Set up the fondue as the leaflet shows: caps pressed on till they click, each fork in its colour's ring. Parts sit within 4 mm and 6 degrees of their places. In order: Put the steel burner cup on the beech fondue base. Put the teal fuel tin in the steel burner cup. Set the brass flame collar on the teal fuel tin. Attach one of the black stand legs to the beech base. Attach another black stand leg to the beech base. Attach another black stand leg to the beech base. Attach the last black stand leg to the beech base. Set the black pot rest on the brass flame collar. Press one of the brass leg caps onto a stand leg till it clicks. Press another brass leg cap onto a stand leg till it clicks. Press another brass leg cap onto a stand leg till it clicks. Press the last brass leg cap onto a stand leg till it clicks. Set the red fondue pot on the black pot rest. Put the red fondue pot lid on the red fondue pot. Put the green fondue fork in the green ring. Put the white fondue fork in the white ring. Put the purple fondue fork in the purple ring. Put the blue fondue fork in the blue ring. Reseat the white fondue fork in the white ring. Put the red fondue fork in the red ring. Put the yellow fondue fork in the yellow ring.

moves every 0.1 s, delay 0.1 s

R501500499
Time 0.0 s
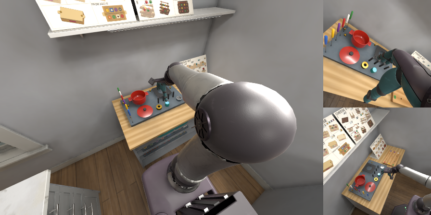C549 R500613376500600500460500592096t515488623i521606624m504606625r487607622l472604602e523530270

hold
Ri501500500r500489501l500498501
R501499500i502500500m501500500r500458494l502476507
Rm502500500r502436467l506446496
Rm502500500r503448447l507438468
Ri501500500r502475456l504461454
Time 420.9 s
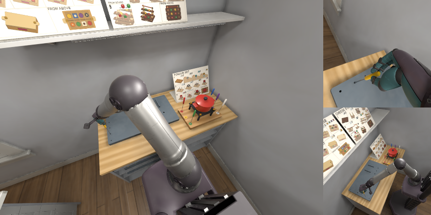C549 R396660352496600503416495553004t515535624i524554626m506554625r490540563l479539556e478550305

Rt501509497r500500497l500500498
hold
Rm500495497r500501497l500501498
hold
hold
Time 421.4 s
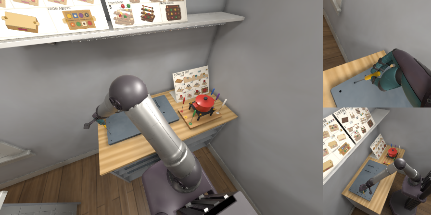C549 R396660352496600503416495553004t515535624i524553626m506554625r490540559l479540553e478549305

Rr500498500l500500499
Rm500495498
hold
Rr500499500
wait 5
R502491499
R502483499
R502475499
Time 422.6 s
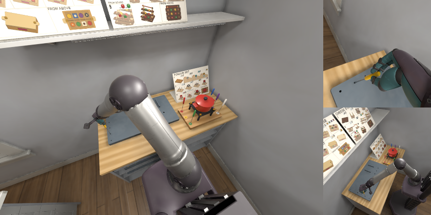C549 R396660352496600503416495553004t515535624i524553626m506554625r490538558l478540552e478549304

R504473500500501500500
R514474503500503500500
R528477507500507500500
R546481511500511500500
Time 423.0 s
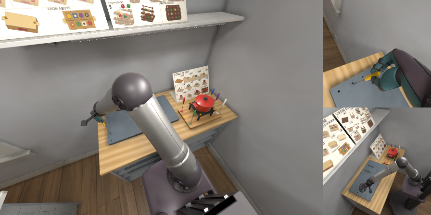C549 R396653352496600503416495554004t515535624i524553626m506554625r490538558l478540552e482546302

R559484514500514500500
R568488516500516500500
R571491518500517500500
R573493518500517500500
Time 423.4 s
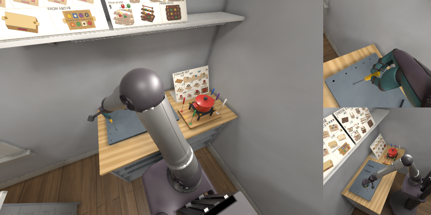C549 R413647357496600504424494565004t515535624i524553626m506554625r490538558l478540552e490540296

R573494518500517500500
R573495518500517500500
R573497517500518500500
R573497518500518500500
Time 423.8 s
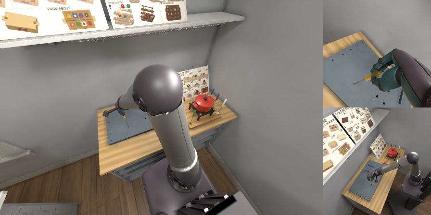C549 R436645363497600505438494578004t515535624i524553626m506554625r490538558l478540552e499535291

R573498518501517500500
R574498518501517500500
R574498518500517500500
R574499518500518500500
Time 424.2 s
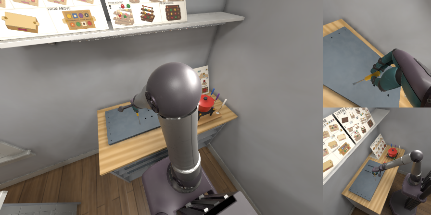C549 R455645368497600506452494588004t515535624i524553626m506554625r490538558l478540552e506533288

R574499518500518500500
R574500518500518499500
R574499518500517499500
R574500518500517499500
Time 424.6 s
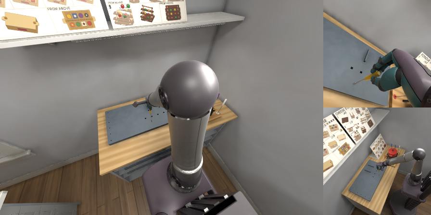C549 R481644375498600506472493596004t515535624i524553626m506554625r490538558l478540552e511532287

R574500518500517500500
R574501518501518500500
R573501518501518500500
R573502518501518500500
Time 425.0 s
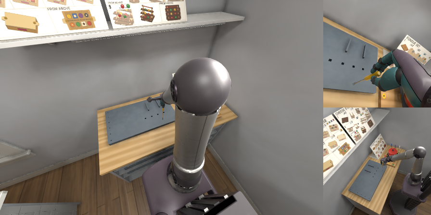C549 R501645380499600506489494599004t515535624i524553626m506554625r490538558l478540552e517532289

R573503518500517500500
R574504518500517500500
R573506518500517500500
R570508517501517500500
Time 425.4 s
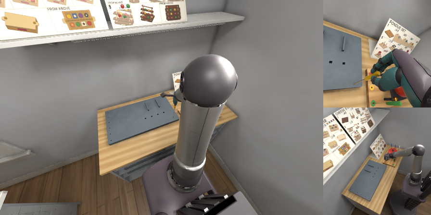C549 R527646387501600507510493599004t515535624i524553626m506554625r490538558l478540552e522533295

R565510515501516499500
R553514512501513499500
R540517509500509499500
R524514504500506500500
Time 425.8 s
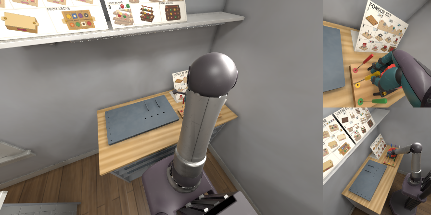C549 R548649393502600507528493596004t515535624i524553626m506554625r490538558l478540552e526535303

hold
hold
hold
hold
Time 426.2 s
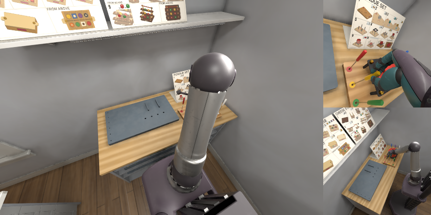C549 R554652394502600506532493594004t515535624i524553626m506554625r490538558l478540552e528537307

hold
hold
hold
R499500499
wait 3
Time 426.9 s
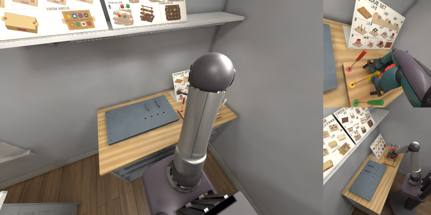C549 R554653394502600507533493594004t516535624i524553626m506554625r490538558l478540552e528537307

hold
R500501499
R500502499
R500504499
R500505498
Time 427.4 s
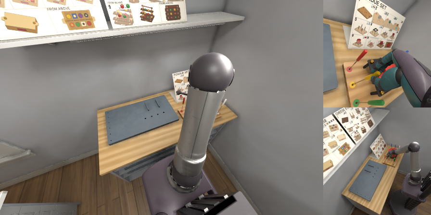C549 R554653394502600507533493594004t516535624i524553626m506554625r490538558l478540552e528537308

R500505498
R500505498
R500505499
R501506500
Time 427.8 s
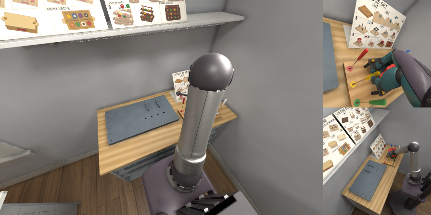C549 R553655394502600507533493594004t516535624i524553626m506554625r490538558l478540552e528538309

R500499499
R500499498
hold
hold
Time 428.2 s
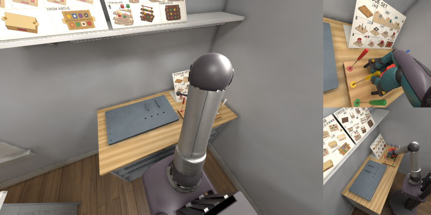C549 R553655394502600507533493594003t516535623i524553626m506554625r490538558l478540552e529538309

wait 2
R500494498
R500490498
R500489498
hold
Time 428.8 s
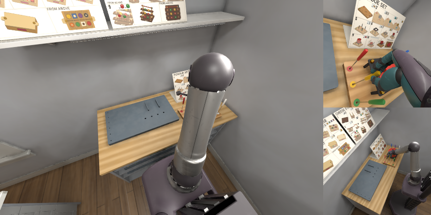C549 R553653393502600507533493594003t516535623i524553626m506554625r490538558l478540552e528538308

hold
hold
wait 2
R501501500
R502503501
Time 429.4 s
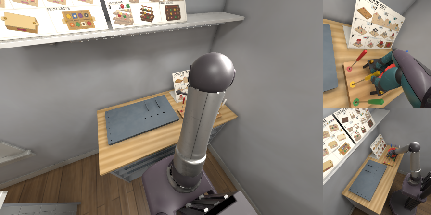C549 R553652393502600507533493594003t516535623i524553626m506554625r490538558l478540552e528537307

R503505502
R503506502
R502506501
R501505500
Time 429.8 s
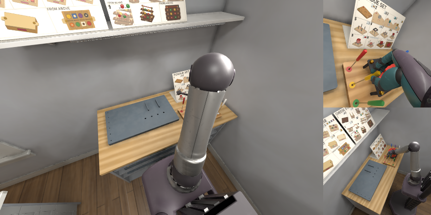C549 R554654394502600507533493594003t516535623i524553626m506554625r490538558l478540552e529538308

R500505499
R500505499
R500505499
R500505499501500499500
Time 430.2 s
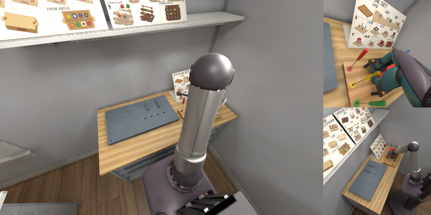C549 R554656394502600507533493594003t516535623i524553626m506554625r490538558l478540552e529538310

R500506500
R500506500501500499500
R500506500501500499500
R500506500
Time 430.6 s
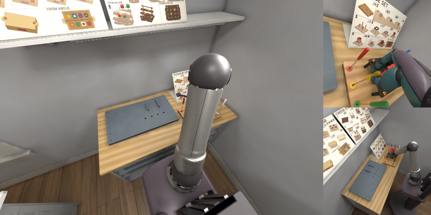C549 R554658395503600507532492594003t516535623i524553626m506554625r490538558l478540552e529539311

R500506499
R500506499
R500506499501500500500
R500505499
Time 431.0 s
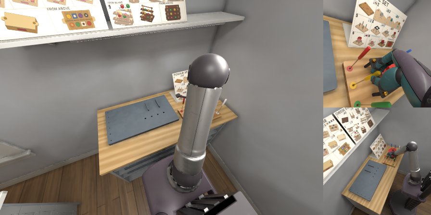C549 R554660395504600508532491594003t516535623i524553626m506554625r490538558l478540552e529540313

R500504499
R500503499
R500499499
hold
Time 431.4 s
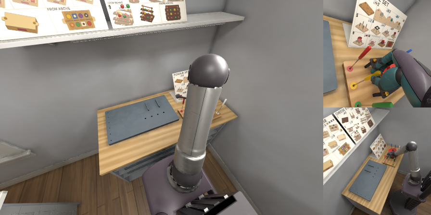C549 R554661395504600509532490594003t516535623i524553626m506554625r490538558l478540552e529541314

hold
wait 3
Rt499500500i500502500m501503500
Rt499500500
Rt500501500i500503500
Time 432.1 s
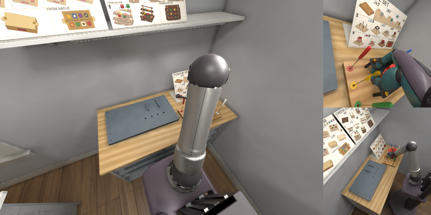C549 R554660395504600509532491594004t516535623i524554626m506554625r490538558l478540552e529541314

Ri499503500m501503500
Rt501501500
Ri499503500m500503500
Ri500502500m500503500
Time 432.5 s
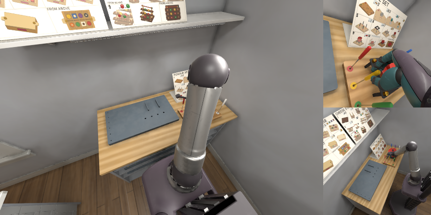C549 R554660395504600509532491594008t515535624i524558626m507559625r490538558l478540552e529541314

Ri501502500m499503500
Ri502502500m500503500
Ri499503500m499503500
Ri499503500
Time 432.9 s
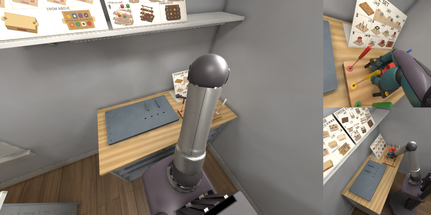C549 R554660395504600509532491594011t516535624i525561626m507562625r490538558l478540552e529541314

Rm499503500
Ri499503500m499503500
hold
Rt499493501i499503500m499503500
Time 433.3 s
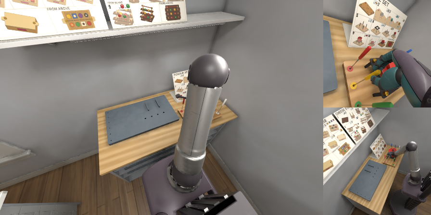C549 R554660395504600509532491594014t516535624i523564626m506566625r490538558l478540552e529541314

Rt499492501i499503500
Rt499492501m499503500
Rt499493501i499503500m499503500
Rt499493500m499503500
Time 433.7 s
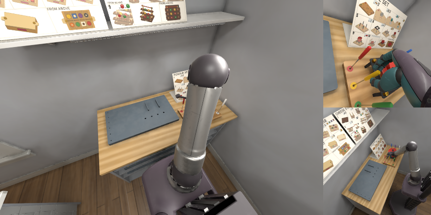C549 R554660395504600509532491594025t515528624i522567626m505569625r490538558l478540552e529541314

Rt499494500i499502500m500503500
Rt500495500i499502500m500503500
Rt500497500i500502500m500503500
Ri500502500
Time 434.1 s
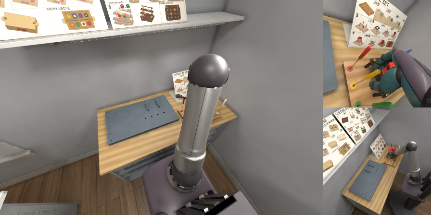C549 R554660395504600509532491594034t514522625i521570626m504572625r490538558l478540552e529541314

Ri500502500
Ri500502500m500501500
Ri500502500
Ri500502500
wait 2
R501488498t501502500i503497500m502496500r500502508l501499508
R501477498t501506499i503497499m502498499r500502507l501499507
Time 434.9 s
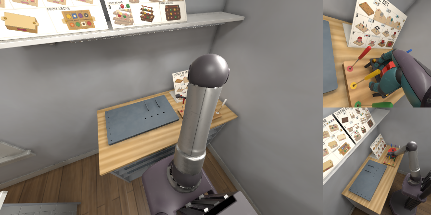C549 R554660395504600509532491594040t514520625i521574626m504575625r490538558l478540552e529541314

R500471499499501500500t501502500m502497500r500502506l500499506
R500474500499502501500
R499483501497504501500l500500501
R500491501497506502500
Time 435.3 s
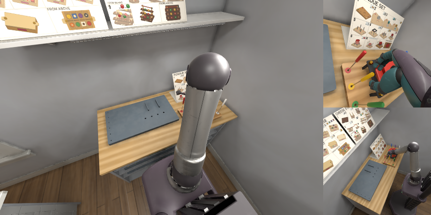C549 R554652395503600508534492594034t515522625i524571625m506572625r490540565l479539559e527538309

R500497501
hold
hold
hold
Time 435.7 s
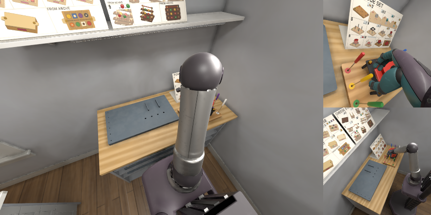C549 R554651395502600505538494592034t515522625i524571625m506572625r490540566l479539560e523538309

hold
R500509499t500506500i500496501m500495500
R500518499
R500525499t500506500i500496500m500495500
R501524499500500500500t500506500i500493500m500495500
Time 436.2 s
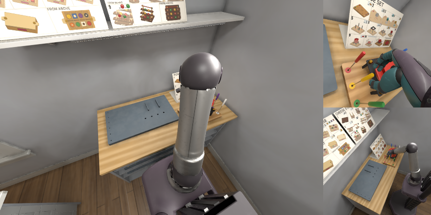C549 R554654396502600505538495592027t515526625i524569626m506568625r490540566l479539560e523539311

R501517498t500505500i500493500m500495500
R500509498t500505500m500495500
Rt500505500i500493500m500495500
Rt500505500i500493500m500495500
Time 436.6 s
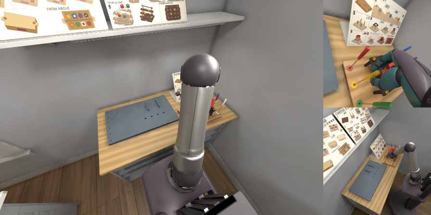C549 R554660395502600505538495592015t515532625i524562626m506562625r490540566l479539560e524541315

Rt500505500i500493500m500495500
Rt500506500i500493500m500494500
Rt500503499i499497499m500499499
Rt501508497i498496498m500497498r500500499l500500499
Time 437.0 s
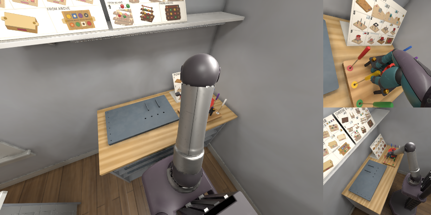C549 R554660395502600505538495592006t515536625i525555627m506558626r490540566l479539560e525541315

Rt501512495i498495497m500496497r500500497l501500497
Rt501513495m500495497
Ri499494497r500500497
Rt501511496r500500497l500500497
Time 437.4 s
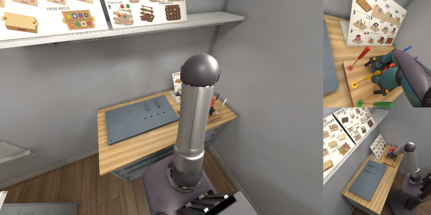C549 R554660395502600505538495592004t515537624i524555626m507558625r491540563l479539557e525541315

Rm499494498r499499498
Rm499495498
Rr500498499
Rt501510497r500499499
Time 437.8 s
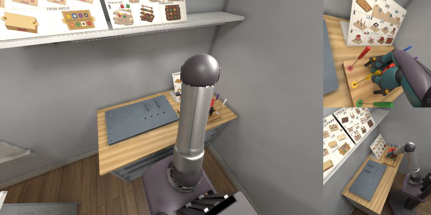C549 R554660395502600505538495592003t515538624i524554625m506558625r490539561l479539554e525541315

Ri498495499r500499498
hold
hold
hold
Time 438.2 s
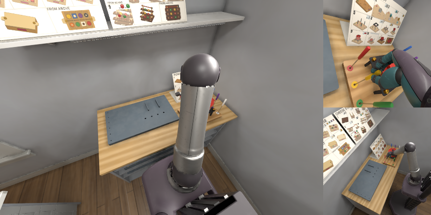C549 R554660395502600505538495592003t515538624i524554626m506558625r490538559l479539554e524541315

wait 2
R501493499
R501487499
R501481499
R500479499
R499478498
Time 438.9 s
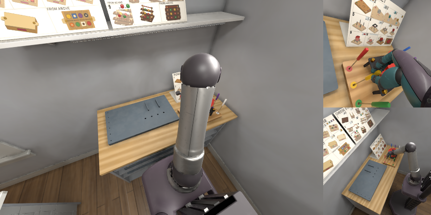C549 R554657395502600505538494592003t515538624i524554626m506558625r490538559l479539554e524540313

R499480497502500500500
R499489495504500499500
R499498493505500499500
R499503494504500499500
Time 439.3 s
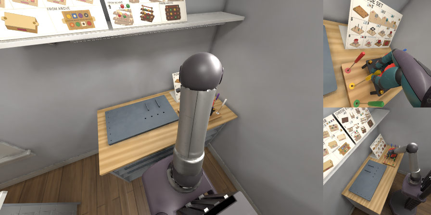C549 R554651395503600507538493592003t515538624i524554626m506558625r490538559l479539554e523538309

hold
hold
hold
hold
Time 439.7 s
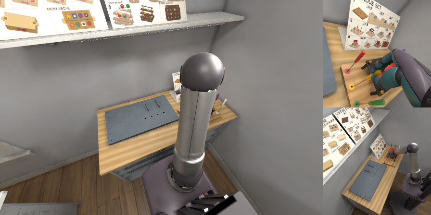C549 R553652394503599510538489592003t515538624i524554626m506558625r490538559l479539554e523537308

R500500499
R499502499
R498504500
R497505500
R497506500
R498506500
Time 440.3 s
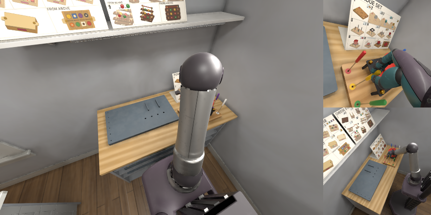C549 R553653394503599510538489592003t515538624i524554626m506558625r490538559l479539554e523538309

R500506499
R500505499
R501505499
R501505499501500500500
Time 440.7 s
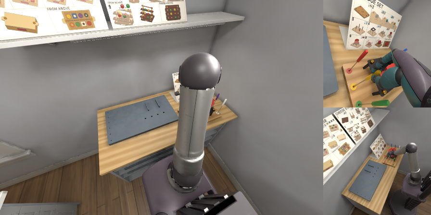C549 R552655394503599510538489592003t515538624i524554626m506558625r490538559l479539554e523539311

R502505499
R502506498502500501500
R502506498
R502506498502500501500
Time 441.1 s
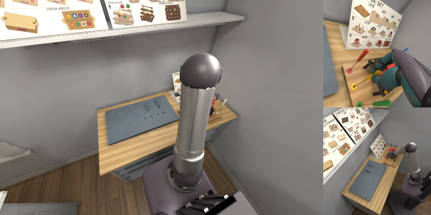C549 R553657394503599511538489592003t515538624i524554626m506558625r490538559l479539554e524539312

R503506499
R502506499
R502506499501500500500
R501505499501500500500
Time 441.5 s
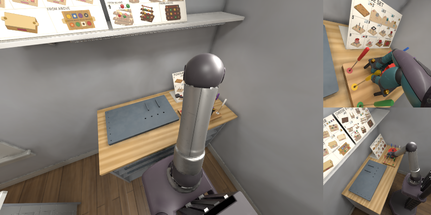C549 R553659394503599512538488592003t515538624i524555626m506558625r490538559l479539554e526540313

R501505498
R501504499
R500499499
R500499499
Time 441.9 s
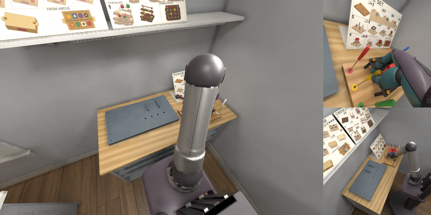C549 R554661395503599513538487591003t515538624i524555626m506558625r490538559l479539554e527541315

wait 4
Rt501505498i499498499m500499499
Rt500501500i500503500m501503500
Rt500501500
Rt500500501i499503500m501503500
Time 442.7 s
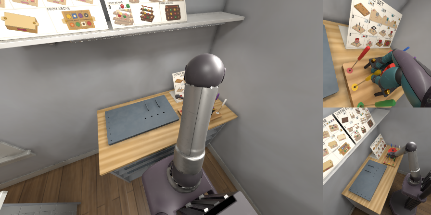C549 R553660394503599513538487591005t515538624i524556626m506559625r490538559l479539554e527541314

Ri499503500m501503500
hold
Rt500501499i500502500m500503499
Ri501502500
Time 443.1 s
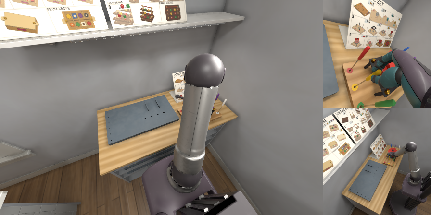C549 R553660394503599513538487591010t515538625i523560626m507564625r490538559l479539554e527541314

Ri501502500m499503499
Ri500502500m499503500
Ri499503500m499504500
Rm499504501
